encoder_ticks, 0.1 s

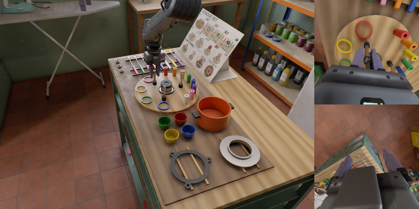R joints 25 -6 -14 79 1 -105 15, 554 -106 318, 0 0 -100, 0 -100 0, 94. L joints -1 51 -66 106 -31 -54 -148, 148 234 93, 0 0 -100, -92 -38 0, 24. Torso joints 771. Base. Camera 95 1215 735, 3 -76 -65, -100 -4 0
2334,1974,1887,2949,2059,853,2214,94,2033,2631,1302,3256,1698,1439,367,24,771,0,0,2048

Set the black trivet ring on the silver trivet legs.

2334,1974,1887,2949,2059,853,2214,94,2033,2632,1302,3257,1698,1439,367,24,771,0,0,2048
